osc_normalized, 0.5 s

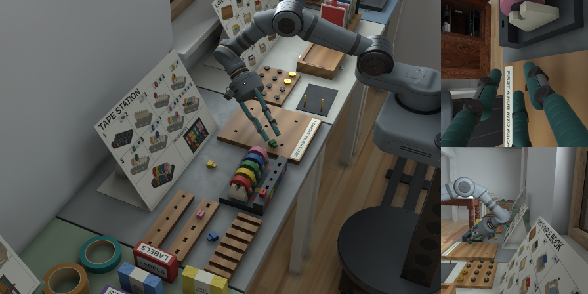R 444 236 66, -73 43 -53, 67 61 -42, 36. Base. Camera -18 1525 1232, 33 -67 -67, -90 -44 -1

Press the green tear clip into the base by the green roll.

[-0.002, 0.002, -0.036, 0.002, 0.003, -0.013, 0.44, 0.000, 0.000, 0.000]
